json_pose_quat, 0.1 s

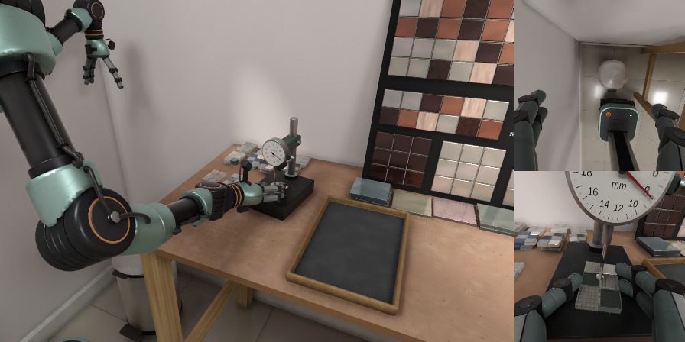R 511 -474 56, 92 -25 -30, -21 -96 17, 42, tips 0 -30 145, 12 27 146, -12 30 147. L 657 237 239, 0 0 -100, 0 -100 0, 126, tips 0 75 145, 12 -74 147, -12 -74 147. Camera -250 -782 544, 80 37 -47, 42 -91 0
{"right": {"position": [0.511, -0.474, 0.056], "rotation": [0.130, 0.804, -0.035, 0.578], "gripper": 0.042, "thumb": [0.000, -0.030, 0.145], "index": [0.012, 0.027, 0.146], "middle": [-0.012, 0.030, 0.147]}, "left": {"position": [0.657, 0.237, 0.239], "rotation": [0.001, -1.000, 0.000, 0.001], "gripper": 0.126, "thumb": [0.000, 0.075, 0.145], "index": [0.012, -0.074, 0.147], "middle": [-0.012, -0.074, 0.147]}}

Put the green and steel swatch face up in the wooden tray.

{"right": {"position": [0.511, -0.475, 0.055], "rotation": [0.131, 0.805, -0.035, 0.578], "gripper": 0.026, "thumb": [0.000, -0.024, 0.144], "index": [0.012, 0.025, 0.145], "middle": [-0.012, 0.025, 0.145]}, "left": {"position": [0.657, 0.237, 0.240], "rotation": [0.001, -1.000, 0.000, 0.000]}}
